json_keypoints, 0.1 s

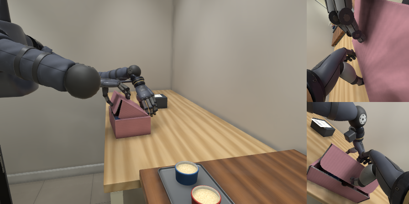R 481 -15 141, 37 4 -93, 92 10 38, 64, tips 16 9 123, 21 88 126, 4 88 126, -12 89 122, -27 90 109. L 613 -2 68, 20 2 -98, -12 99 -1, 80, tips 15 1 124, 21 -94 125, 4 -94 125, -13 -95 122, -27 -94 107. Base. Camera 404 -914 357, 25 94 -25, 96 -26 0
{"right": {"points": [435.7, -20.3, 252.3, 441.7, -19.6, 125.2, 519.5, -10.9, 157.0], "thumb": [16.3, 8.7, 123.1], "index": [21.3, 87.8, 125.6], "middle": [3.9, 88.4, 125.6], "ring": [-12.3, 88.7, 121.7], "little": [-27.5, 90.3, 108.8]}, "left": {"points": [588.2, -3.7, 185.1, 607.0, 47.7, 67.2, 618.6, -51.5, 68.1], "thumb": [14.8, 0.6, 124.3], "index": [20.9, -94.4, 125.4], "middle": [4.1, -94.1, 125.4], "ring": [-12.7, -94.6, 121.8], "little": [-27.0, -94.4, 107.2]}, "base": [0.0, 0.0, 0.000]}

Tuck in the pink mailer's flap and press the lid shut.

{"right": {"points": [450.3, -20.4, 246.4, 452.8, -19.9, 119.6, 529.8, -11.3, 147.9], "thumb": [15.1, 10.5, 123.2], "index": [21.4, 88.5, 124.8], "ring": [-12.4, 88.9, 121.8]}, "left": {"points": [588.4, -4.0, 184.7, 607.1, 47.4, 66.8, 618.8, -51.7, 67.7], "thumb": [15.7, 0.3, 124.3], "index": [21.9, -93.6, 125.5], "middle": [4.2, -94.5, 125.4], "ring": [-12.6, -95.3, 121.7], "little": [-27.3, -96.0, 107.0]}, "base": [0.1, 0.0, 0.000]}
